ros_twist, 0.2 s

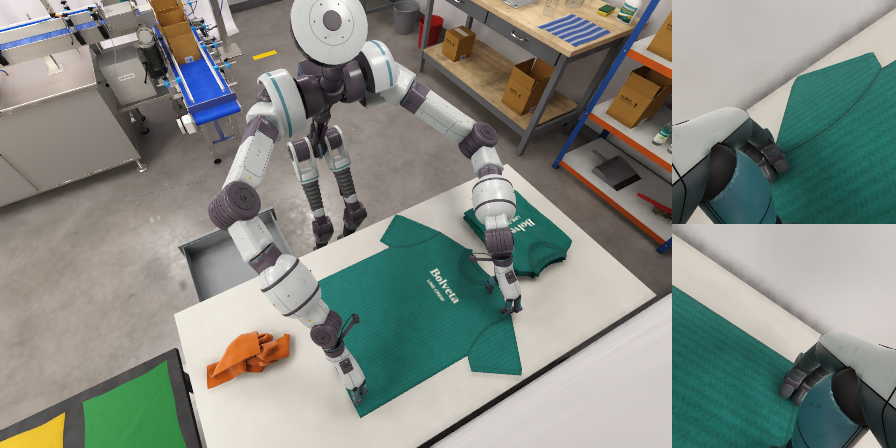R 916 -356 821, 0 0 -100, 100 0 0, 60, tips 21 18 153, 30 98 155, 6 98 154. L 911 247 821, 0 0 -100, -100 -1 0, 60, tips 21 -18 153, 30 -98 154, 6 -98 154. Base. Camera 1179 -477 2094, -54 23 -81, 44 89 -5

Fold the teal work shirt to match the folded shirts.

right_twist: {linear: {x: -0.002, y: 0.001, z: -0.012}, angular: {x: 0.00, y: 0.00, z: 0.00}}
right_gripper: {position: 0.060}
right_thumb: {thumb_x: 0.000, thumb_y: 0.000, thumb_z: 0.000}
right_index: {index_x: 0.000, index_y: 0.000, index_z: 0.000}
right_middle: {middle_x: 0.000, middle_y: 0.000, middle_z: 0.000}
left_twist: {linear: {x: -0.001, y: 0.000, z: -0.008}, angular: {x: 0.00, y: 0.00, z: 0.00}}
left_gripper: {position: 0.061}
left_thumb: {thumb_x: 0.000, thumb_y: 0.000, thumb_z: 0.000}
left_index: {index_x: 0.000, index_y: 0.000, index_z: 0.000}
left_middle: {middle_x: 0.000, middle_y: 0.000, middle_z: 0.000}
cmd_vel: {linear: {x: 0.000, y: 0.000}, angular: {z: 0.00}}
